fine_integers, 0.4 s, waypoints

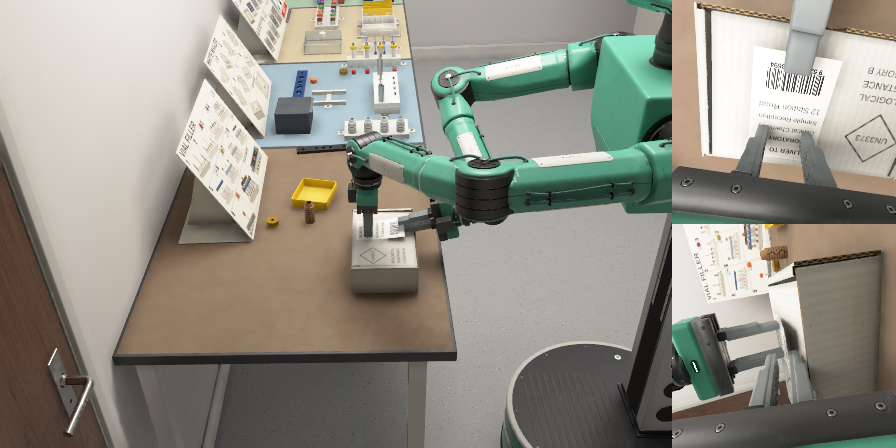R 597 28 89, 97 -2 -24, -24 -2 -97, 13. L 681 29 86, 1 -1 -100, 2 100 -1, 35. Base. Camera 657 1409 1075, 6 -81 -58, -100 -4 -5
59738,2766,8921,-13953,13908,-11093,1267,68149,2860,8589,376,31358,-90,3521,0,0,0

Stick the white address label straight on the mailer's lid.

57016,2715,9782,-14066,13890,-11053,1316,68122,2900,8149,383,31398,-41,3568,1,2,0
